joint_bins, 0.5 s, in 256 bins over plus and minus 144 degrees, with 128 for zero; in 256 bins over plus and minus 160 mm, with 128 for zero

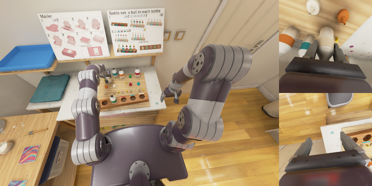R joints 16 2 25 125 0 28 -16, 320 -263 202, 0 0 -100, 0 100 0, 94. L joints 4 69 5 53 0 27 0, 703 230 92, 43 3 -90, -6 100 0, 52. Torso joints 792. Base. Camera 14 -9 804, 54 -7 -84, -13 -99 0

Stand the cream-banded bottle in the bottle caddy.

128 128 128 128 128 128 128 255 120 109 136 148 129 119 127 108 128 128 128 128
